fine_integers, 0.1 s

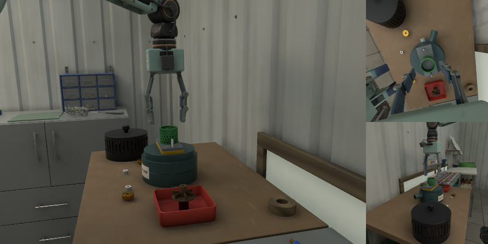R 555 183 183, 1 0 -100, 100 -2 1, 76. Camera 409 -653 326, 22 96 -19, 97 -23 -2
55484,18283,18251,22401,21997,89,7586

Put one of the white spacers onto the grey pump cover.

52784,16782,19193,22411,22011,-12,7588
